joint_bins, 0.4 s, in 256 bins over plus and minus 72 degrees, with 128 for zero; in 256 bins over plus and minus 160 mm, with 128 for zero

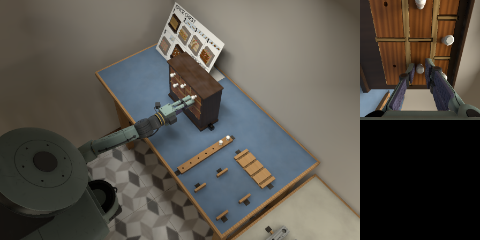R joints -98 66 82 125 -22 -29 43, 791 234 162, 100 0 1, -1 0 100, 24. Torso joints 597. Base. Camera 217 -504 1339, 34 47 -82, 81 -58 0

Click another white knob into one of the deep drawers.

126 128 129 129 127 128 128 58 128 128 128 128
